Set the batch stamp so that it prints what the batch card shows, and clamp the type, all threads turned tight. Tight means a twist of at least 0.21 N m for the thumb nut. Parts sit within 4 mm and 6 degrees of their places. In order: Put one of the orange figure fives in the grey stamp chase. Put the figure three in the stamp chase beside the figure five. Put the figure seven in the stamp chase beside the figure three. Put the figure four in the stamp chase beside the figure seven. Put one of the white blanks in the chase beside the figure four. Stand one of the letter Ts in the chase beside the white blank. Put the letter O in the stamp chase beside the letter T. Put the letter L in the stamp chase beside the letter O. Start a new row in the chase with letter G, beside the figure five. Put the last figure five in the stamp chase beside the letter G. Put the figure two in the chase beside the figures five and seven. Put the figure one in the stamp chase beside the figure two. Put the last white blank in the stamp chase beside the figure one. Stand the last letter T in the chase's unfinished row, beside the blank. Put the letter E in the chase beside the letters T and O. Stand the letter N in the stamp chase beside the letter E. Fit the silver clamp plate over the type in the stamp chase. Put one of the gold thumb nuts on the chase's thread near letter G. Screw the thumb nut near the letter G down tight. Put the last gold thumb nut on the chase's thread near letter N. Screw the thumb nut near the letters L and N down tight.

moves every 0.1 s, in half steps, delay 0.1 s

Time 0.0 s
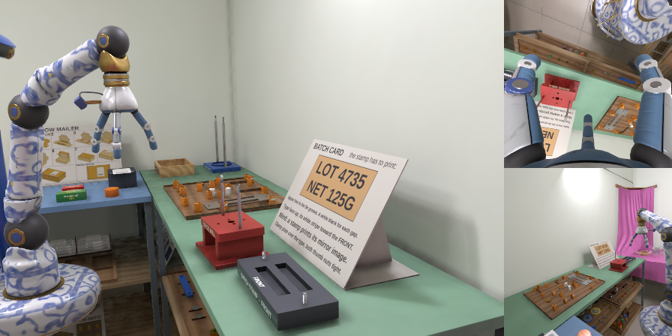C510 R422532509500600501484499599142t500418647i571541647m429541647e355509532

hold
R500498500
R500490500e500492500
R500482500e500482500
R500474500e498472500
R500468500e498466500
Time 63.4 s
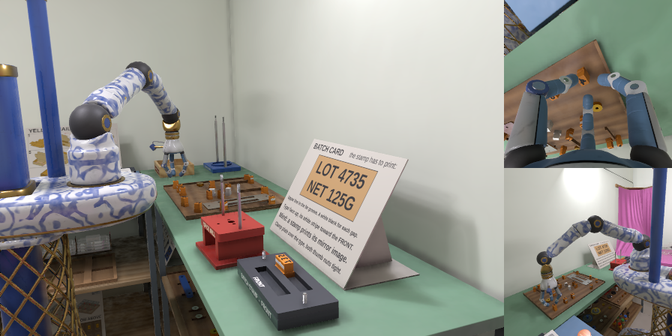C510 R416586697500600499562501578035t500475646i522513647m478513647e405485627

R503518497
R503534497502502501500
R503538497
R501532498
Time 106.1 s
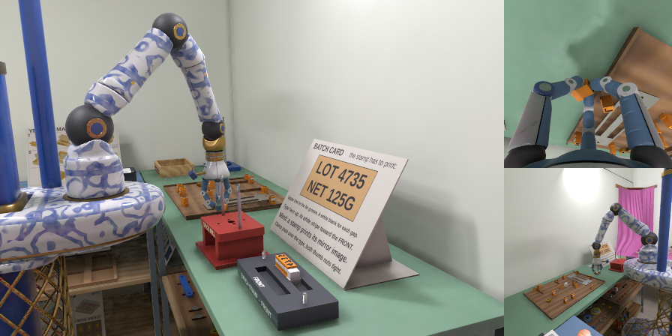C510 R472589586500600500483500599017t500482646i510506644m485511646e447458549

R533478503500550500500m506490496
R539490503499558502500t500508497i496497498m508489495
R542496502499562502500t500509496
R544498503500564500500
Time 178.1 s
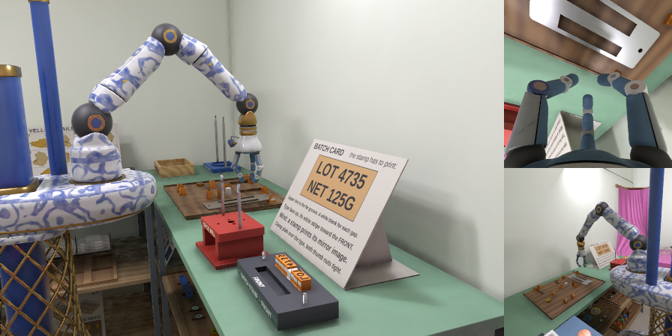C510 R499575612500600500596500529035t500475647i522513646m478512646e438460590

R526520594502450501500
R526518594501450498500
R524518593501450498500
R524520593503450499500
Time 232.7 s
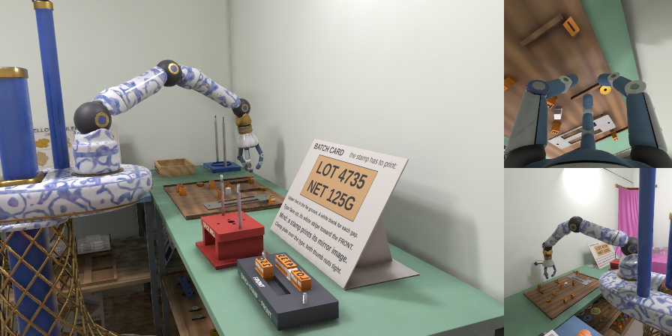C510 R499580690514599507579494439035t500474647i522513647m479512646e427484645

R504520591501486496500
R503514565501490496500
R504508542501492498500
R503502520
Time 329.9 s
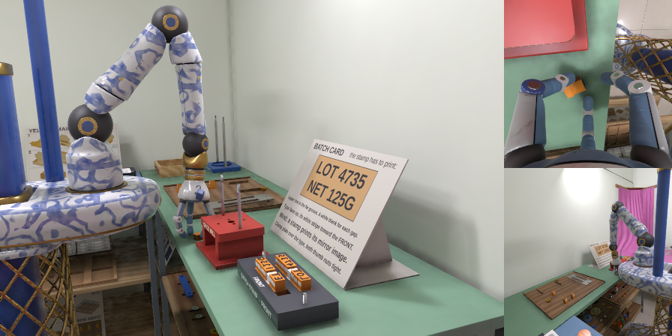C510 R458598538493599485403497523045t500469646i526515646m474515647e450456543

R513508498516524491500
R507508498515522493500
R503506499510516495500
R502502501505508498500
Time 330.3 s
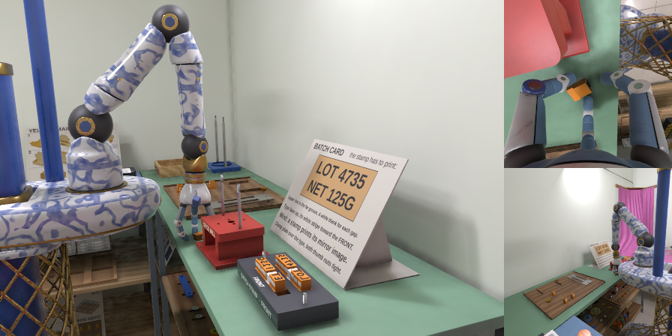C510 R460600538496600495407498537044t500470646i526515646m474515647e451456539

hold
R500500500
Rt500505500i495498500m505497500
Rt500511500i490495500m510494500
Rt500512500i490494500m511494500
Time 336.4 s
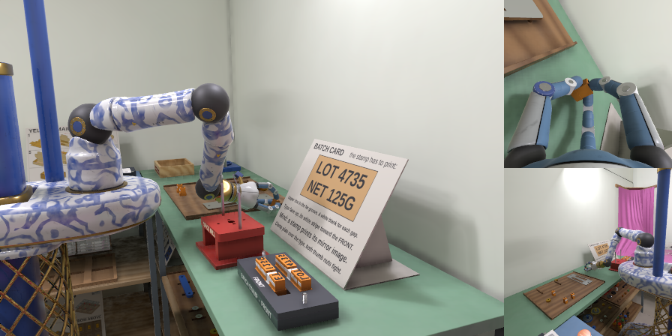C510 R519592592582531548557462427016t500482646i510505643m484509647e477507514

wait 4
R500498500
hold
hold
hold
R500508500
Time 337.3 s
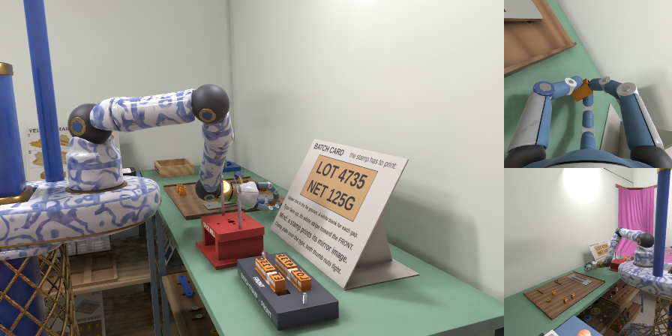C510 R519592592582531548557462427016t500482646i510505643m484509647e477508514

R500516500
R500518500
R499518502t500507497m507492496
Rt500503499m502497499
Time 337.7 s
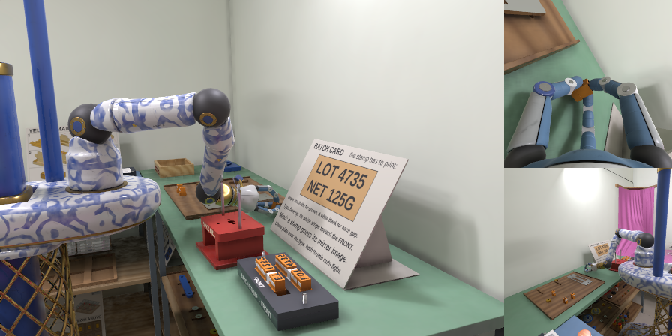C510 R519595592582531548557462427016t500482646i510505643m484509647e477510514

R500502500t500499500i501500500m499500500
Rt500499500i501501500m499500500
Rt500498499i502501500m499500499
Rt500498499i503502500m498501499
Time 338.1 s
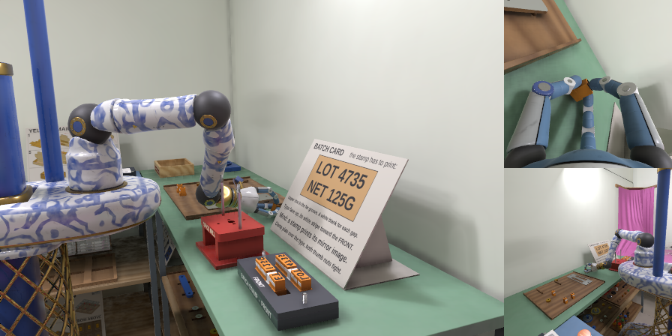C510 R519596592582531548557462427020t500480647i511506643m483511647e477511514

Rt500494500i507504501m495503500
Rt500489500i513508502m490505500
Ri513508502m492504500
Rt500495500i510506502
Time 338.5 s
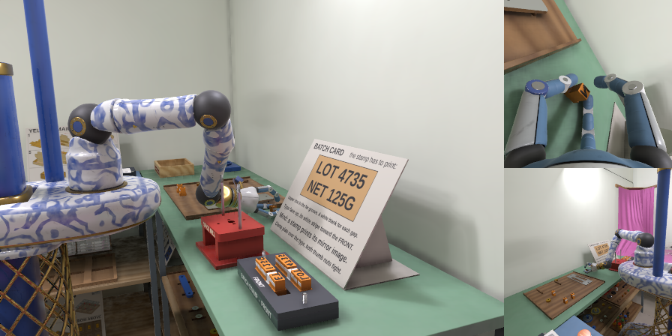C510 R519596592582531548557462427036t500472646i519511645m476514647e477511514

hold
hold
R498498499
R495486496
R490470492
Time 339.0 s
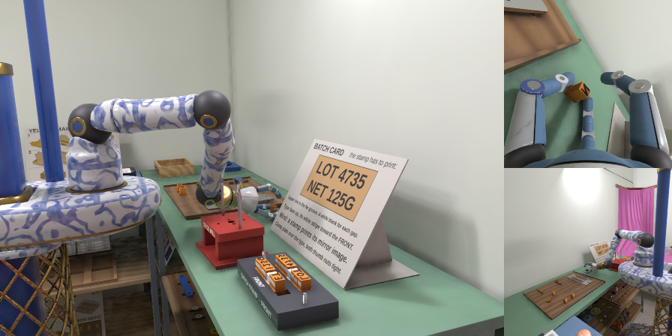C510 R518596592582531548557462427046t500469646i526515646m473515647e477511514

R484460490
R486458493496500505500
R492462497487500519500
R500468500477500534500t500502500i499499500m502499500
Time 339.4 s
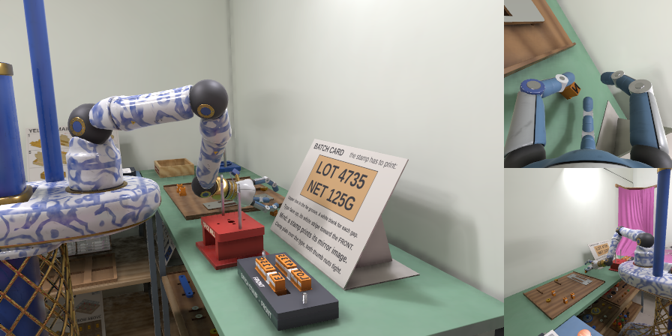C510 R516588591582532548557462428046t500469646i527515646m473515647e476503512

R505476504469498546500t500504500i497498500m504498500
R509482505464498553500t500504500
R508486507465498551500t500504500i497498500m503498500
R506492506468498550500i497499500m503498499
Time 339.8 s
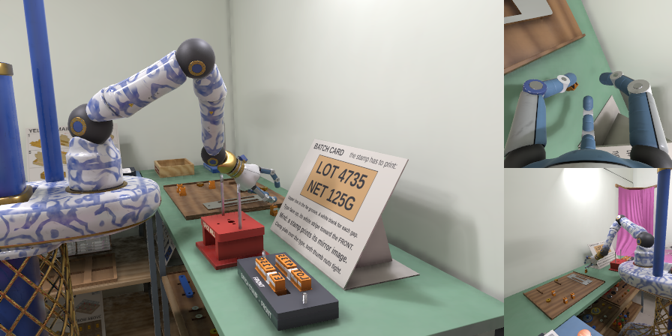C510 R516584591567564538569467436040t500472646i524514646m476514647e467477521

R505498504472500543500t500501500i500500501m501499500
R506496506483500530500t500501500i498499500m502499500
R507502505488500521500t500505499i494497498m506496498
R509502503490500518500t500501500i498499500m501499500
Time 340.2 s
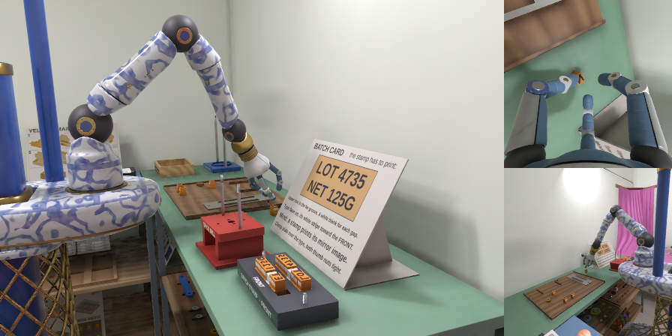C510 R516584592543586525578478442036t500474646i523513647m478513646e455461547

R508496507488500515500t500499501i501501501m499501501
R505498504488500515500
R506504500485500518500
R510512501479498531500i501500500
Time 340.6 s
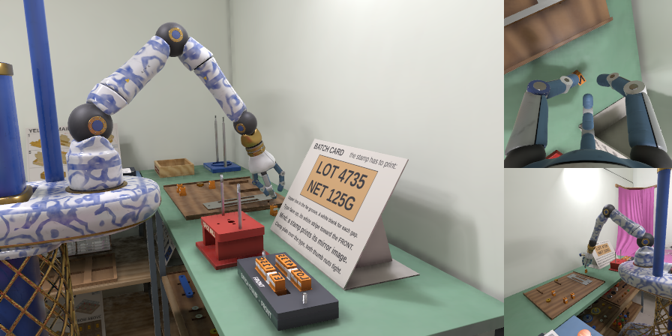C510 R518583593532593520581484443033t500475647i521512647m479512647e445463571

R513516507473498541500m499500500
R511516504474498538500
R506512500482498528500
R502506501490500516500
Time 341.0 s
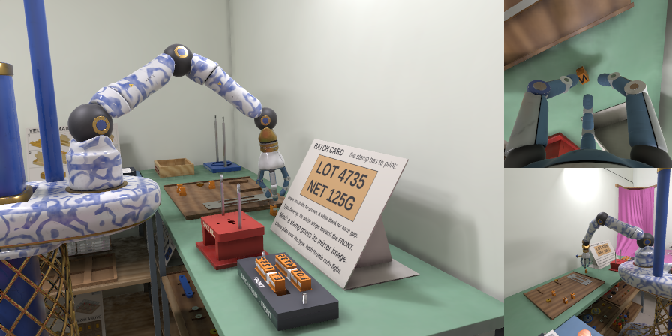C510 R519586594507600504585496447035t500475647i522513647m478512647e447478585

hold
hold
hold
R502500501
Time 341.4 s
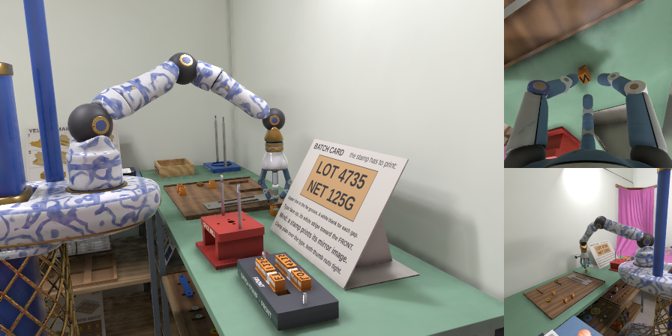C510 R519587594500600500585500447035t500475647i522512647m478512647e450483586

R504500501502502501500
hold
R500498500
hold
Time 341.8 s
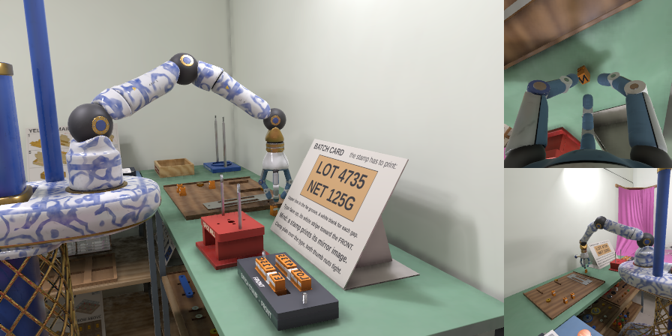C510 R520587594500600500584500446035t500475647i522512647m478512647e450483585

hold
R499512502
R499526502
R499532502
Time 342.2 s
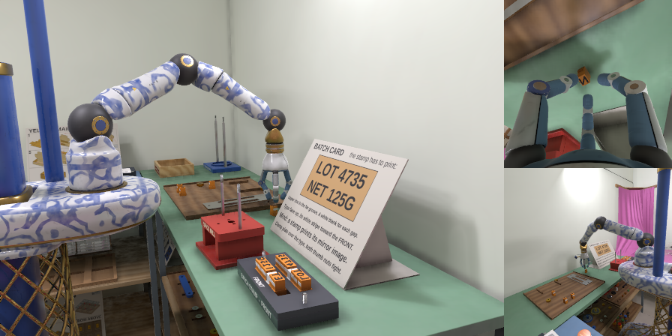C510 R519589595500600500584500446035t500475647i522512647m478512647e451484586

R500532500
R500528500
R500522500
R500512500
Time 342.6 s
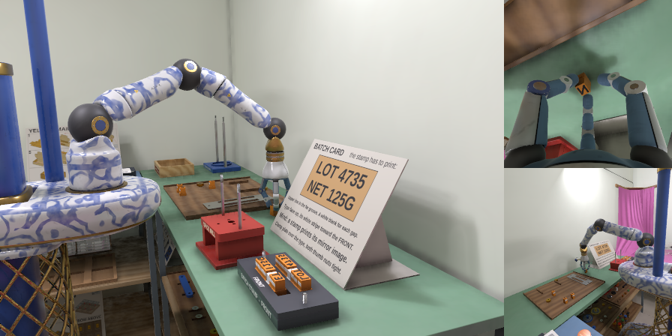C510 R519596595500600500584500446035t500475647i522512647m478512647e452488586

hold
hold
Rt500504500i497499500m503498500
Rt500509500i492496500m508496500
Rt500513500i489494500m511494500
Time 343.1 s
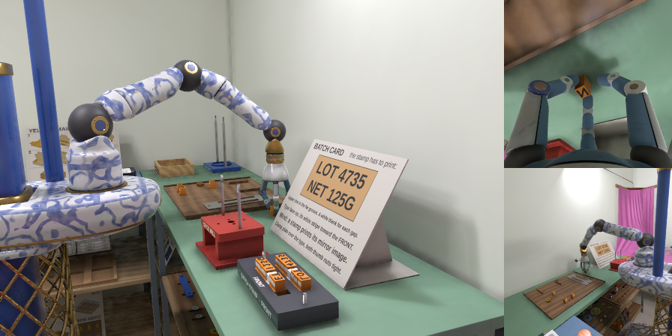C510 R519596595500600501584500446029t500479647i520511647m480511647e452488586

Rt500511500i489494500m511494500
Rt500502498i498499498m504497497
Rt500504495i497498495m507493493
Rt500507494i495497494m510490491
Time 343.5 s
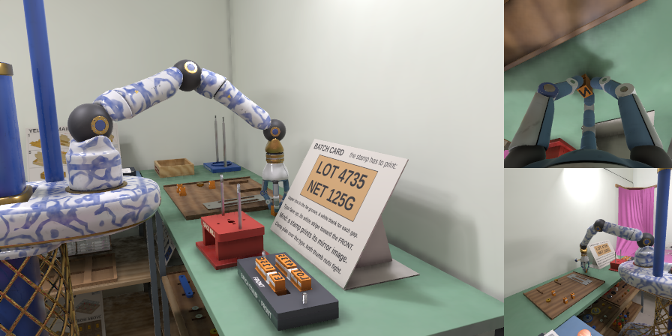C510 R519596595500600500584500446018t500482647i511507645m485511647e452488586

Ri496497496m508491494
Rt500510496i496498499m507490496
hold
hold
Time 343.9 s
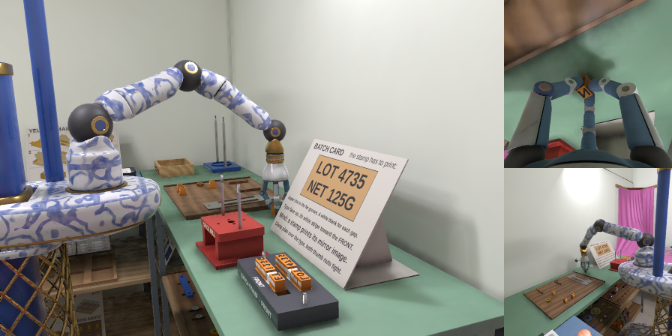C510 R520596595500600501584500446014t500482646i508505642m486511646e452488586

R500480500
R500460500i498498499m507488495
R498448499498502499500
R495444496
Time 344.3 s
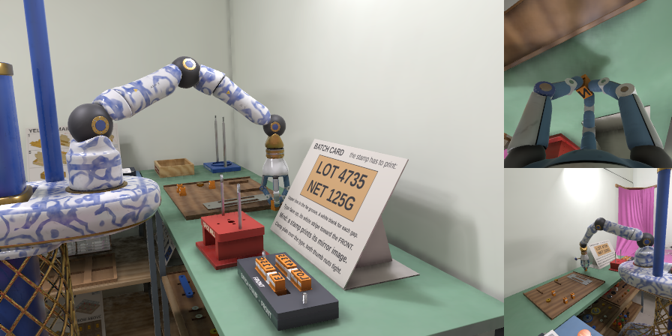C510 R519589595500600500584500446014t500482646i507505643m485511646e450484585

R488452492500504500500
R483464483500506500500
R475462470500510500500
R468452457500514500500e468452489
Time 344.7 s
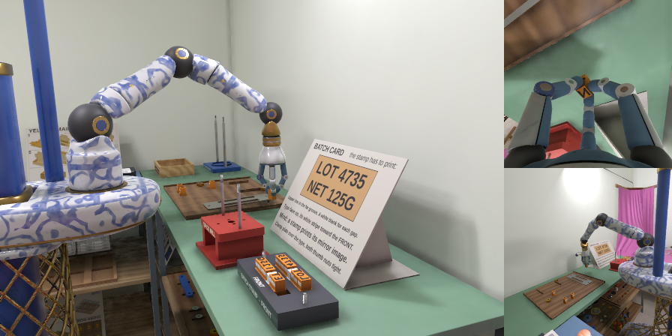C510 R517581592501600500582499443014t500482646i507505643m485510646e447478584

R467446442500520500500m507488495e465446484
R469442432500524500500e469444474
R473442425502526501500e471448469
R478442423502526501500
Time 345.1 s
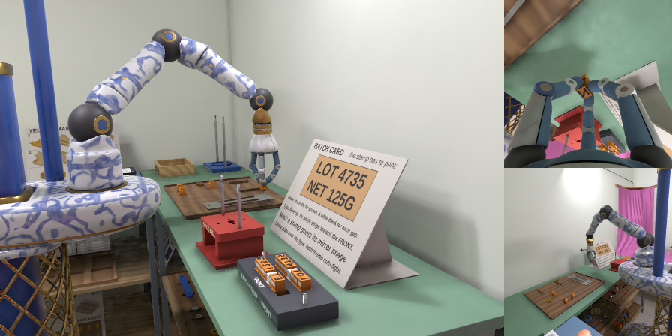C510 R509568577502600502570500429014t500482646i507505643m485510646e438463578

R485444421500526500500
R488446419500528500500
R490454414500528500500
R491464410503530499500
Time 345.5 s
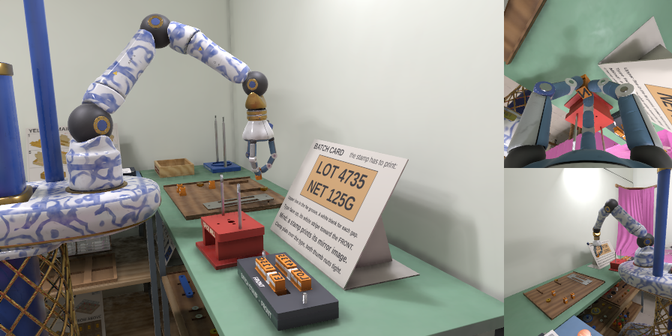C510 R506556559503600503555500416014t500482646i507505643m484510646e434455570

R494472409503532499500
R496478408502530501500
R498480408500530500500
R501480407501532498500
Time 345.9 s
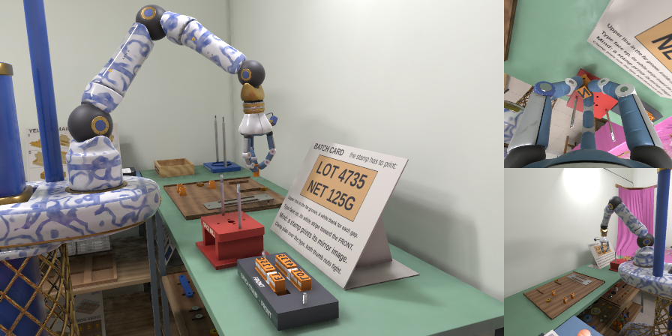C510 R506552542505600504537502407014t500482646i507505643m484510646e434451564

R503480408503532499500e519500475
R503480408502530501500e523504476
R505480408502530501500e525506471
R505480408503532499500e528508468
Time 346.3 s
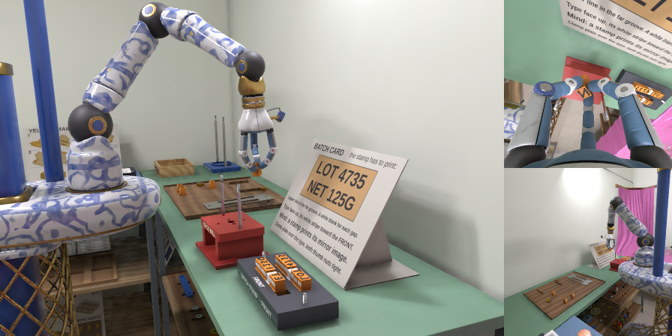C510 R506547519506600505511504401014t500482646i507505643m484510647e439451556

R505484406504532499500
R507490407504530499500
R509500408503530499500
R508512410503530499500t500509497i499498498
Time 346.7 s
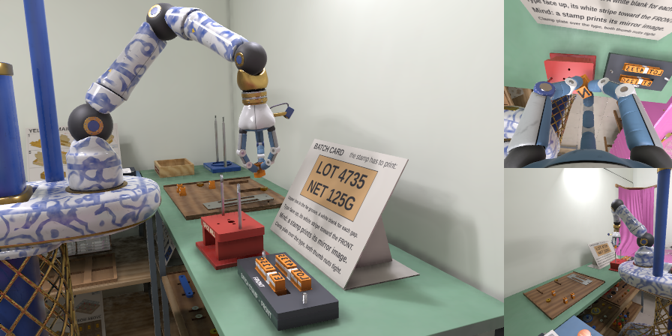C510 R508545499508599506488507401014t500482646i507505643m484510647e447455547

R508528412503530499500
R509540414503530499500
R508546416503528499500
R508550418503526499500e546548448
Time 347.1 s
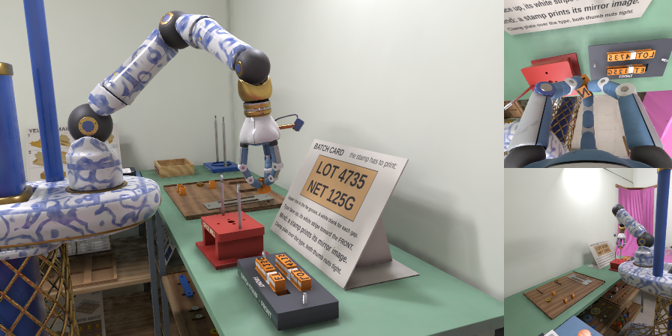C510 R510551482509599507468510406014t500482647i507504642m484510647e455460539

R509550419503528499500e543552445
R509550419503528499500e536552440
R509550419503528497500e531554435
R509550419503526497500
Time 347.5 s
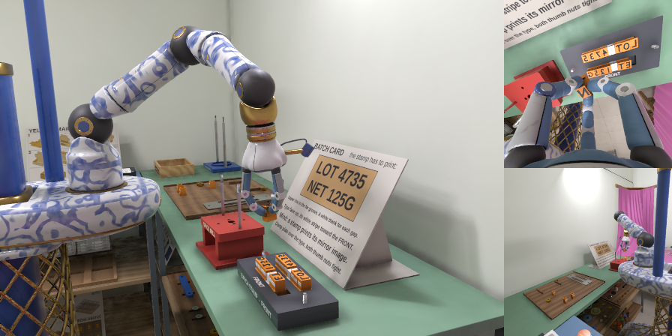C510 R512563462511599509447513416014t500482647i507504641m484509647e466475523

R509550419503526499500
R509550419503528499500
R510548423503526499500
R509542431503522497500
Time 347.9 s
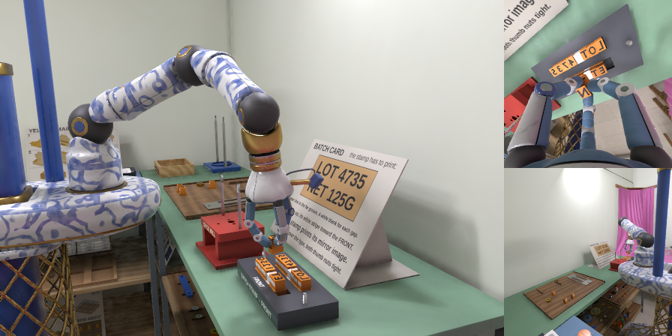C510 R513573447512599509434515427014t500482647i507504641m484509647e469485511

R506532447503518499500
R505520468501512498500
R503510484i500499500
hold
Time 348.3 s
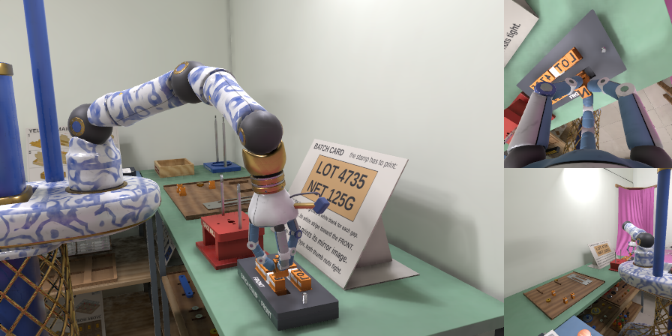C510 R515579437513599510426516435014t500482647i507504641m484509647e469495499

hold
hold
R502504501498494499500
R504510499497486497500
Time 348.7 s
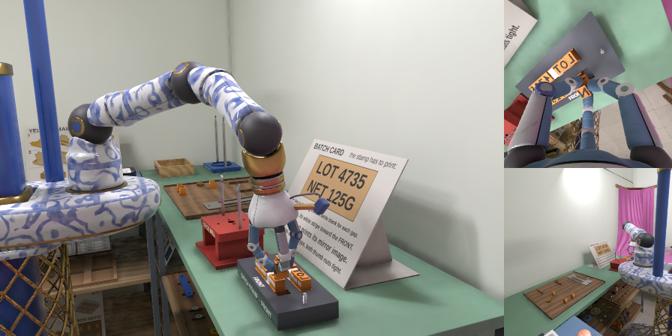C510 R515580436514599509427516434014t500482647i508503642m484509647e469495499

R504516499497486497500
R502520501498490499500
R499524502498494499500
R499526502t499510496i499500500
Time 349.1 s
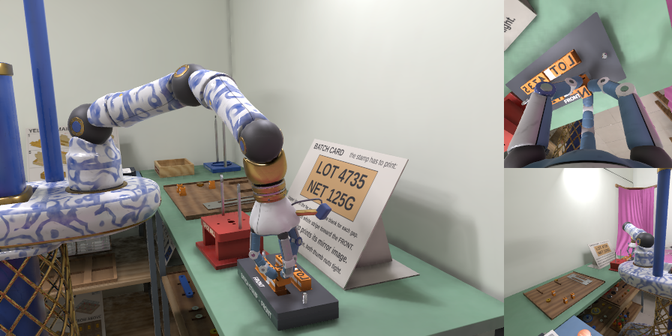C510 R515584436514599509433516428014t500482647i508503642m484509647e469497498

R499520502
R499514502
R498508499
R496504499
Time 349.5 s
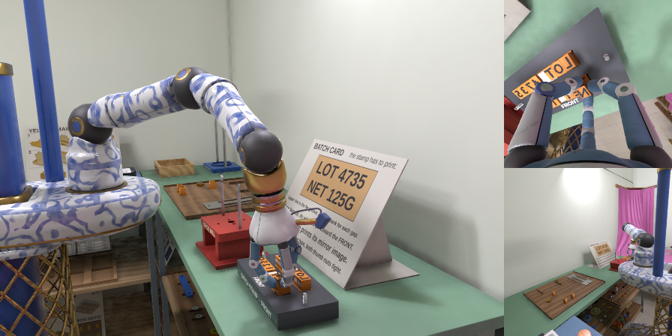C510 R515588436514599509433516428014t500482647i507504642m484510647e469498498

R498504499498500506500
R504506501495500513500
R505508504495500513500t500510495i501501500
R503508503497500509500i499500499m509490494
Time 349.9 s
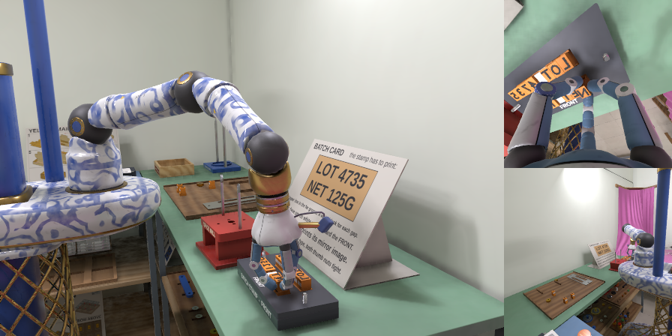C510 R515589437507600506432510427014t500482647i507504642m484510647e470501499

R502506501i500501500m508489494
R502506501i498499500
hold
Ri500500501m508488495
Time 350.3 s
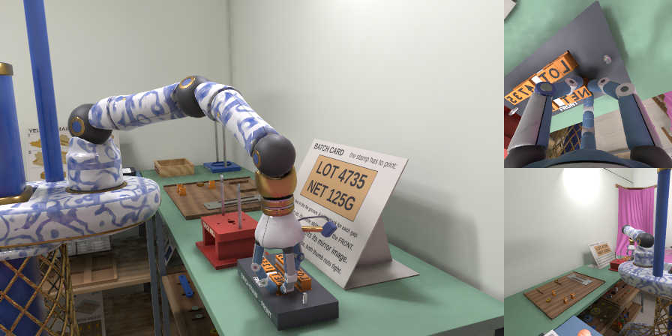C510 R516590437505600506432508427014t500483647i507504642m484510646e471503499

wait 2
Rt500505498m504494498
Rt500499500m501500500
Ri501500500m499500500
Rt500499500i501501500m498500500
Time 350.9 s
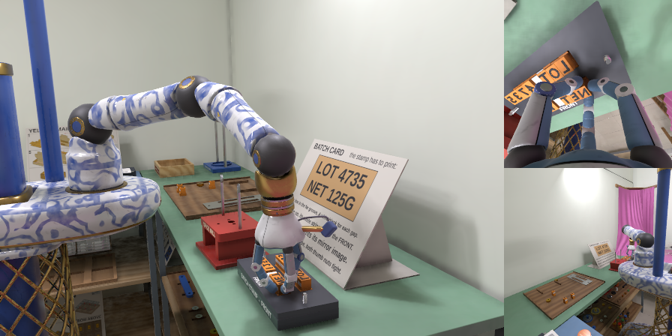C510 R516590437506600506432508427015t500482647i507504643m484511647e471503499

Rt500498500i502501500m498500500
Rt500497500i503502500m497501500
Rt500494500i508505502m494502500
Rt500496500i510506503m496501500
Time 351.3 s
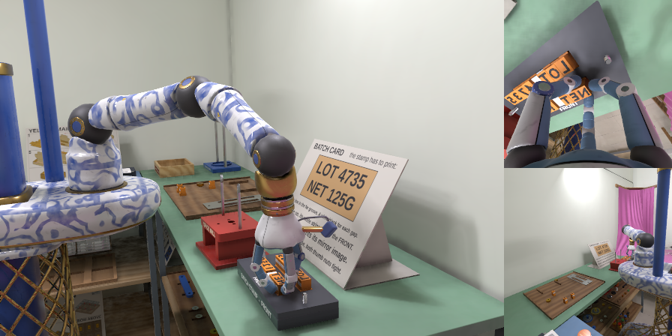C510 R516590437506600506432508427021t500478647i510506643m482512647e471503499

Ri509505503m498500500
hold
Ri503502501
Ri502501501
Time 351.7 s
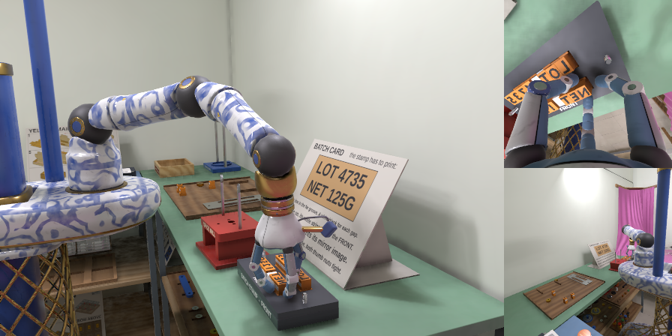C510 R516590437506600506432508427032t500475647i519511646m478513647e471503499

hold
hold
R500480500
R499460504502498501500t500498500i502501500m499501500e499482510
R495448526500496500500t500493500i507504500m494504500
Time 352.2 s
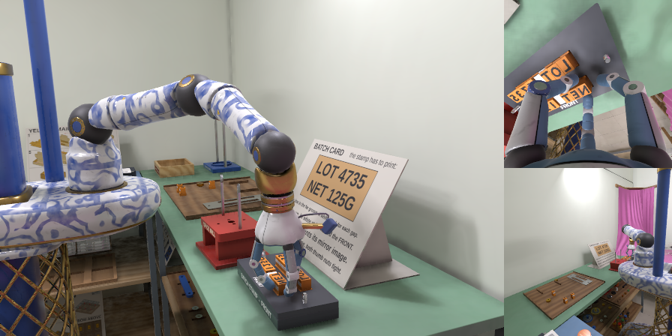C510 R516586437505600506432508427034t500475647i521512647m479513647e471501500

R493442550500492500500t500488500i512507500m489506500
R488432576499486502500t500484500i515509500m485508500
R487426591499484502500t500483500i516509500m484509500
R486422601499484502500t500482500i516509500m484509500
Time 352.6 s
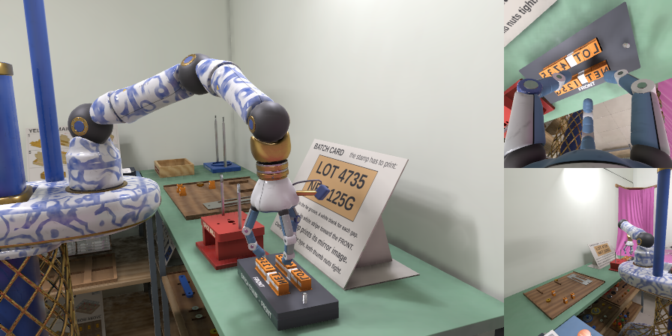C510 R514574449506600505438508422062t500461647i533519647m467519647e471490510

R483422602499482502500t500482499i516509499m484510499e475426595
R484422600499482502500t500482499i517510499m483510499
R486424601499482502500t500482500i517510500m483510500
R486424601499482502500t500485500i517510500m483509500
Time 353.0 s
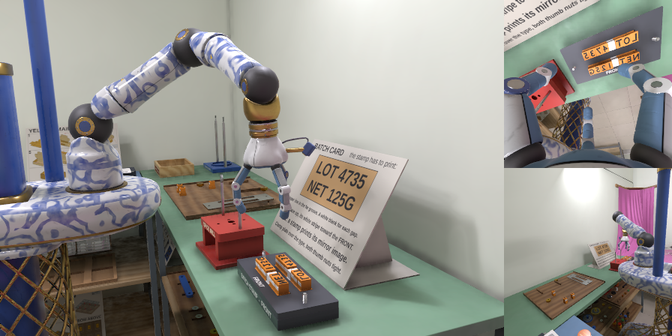C510 R510556474506600505449507414113t500435647i556532647m444532647e463469535

R483428602499482504500t500488500m489506500
R483446610499482504500
R482464619499480504500t500496500e441462572
R483482621499478502500t500499500e442470569
